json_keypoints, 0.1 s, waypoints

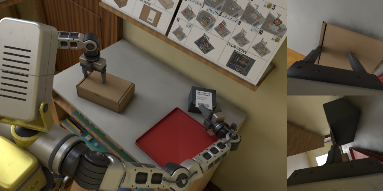R 601 -396 80, 59 80 -11, -12 -5 -99, 0. L 487 114 87, 1 0 -100, 13 -99 0, 87. Base. Camera -212 -483 929, 63 29 -72, 49 -87 7
{"right": {"points": [530.6, -492.0, 93.2, 602.6, -395.6, 90.1, 600.2, -396.5, 70.0]}, "left": {"points": [485.2, 114.5, 207.4, 493.8, 61.3, 87.6, 479.9, 167.2, 87.2]}, "base": [0.0, 0.0, 0.000]}

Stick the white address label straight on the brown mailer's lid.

{"right": {"points": [532.3, -492.1, 89.9, 603.9, -395.4, 84.5, 601.1, -396.5, 64.7]}, "left": {"points": [485.5, 116.3, 198.0, 494.3, 60.8, 79.2, 479.5, 166.8, 76.8]}}
